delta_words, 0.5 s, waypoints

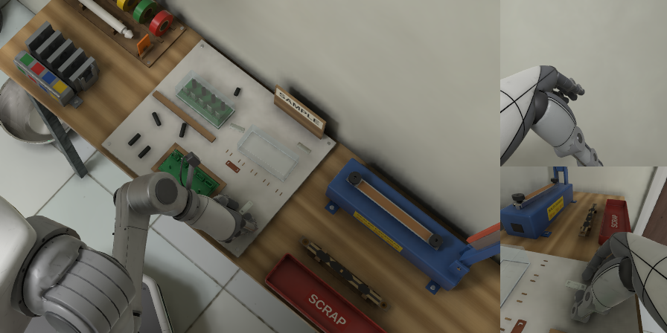R 1 1661 457, 37 85 38, 72 -1 -69, 9, tips 17 33 122, 18 69 123, 7 47 80, -11 43 71. L -310 966 661, 96 28 -7, -17 33 -93, 104, tips 9 10 133, 25 -112 135, 7 -113 135, -11 -113 131. Camera 1665, 1 95 32, 100 -1 0

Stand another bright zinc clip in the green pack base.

R down 1 tipaway 0 close 9t502507500i501492500m500500499r500500500 L right 0 tipaway 0
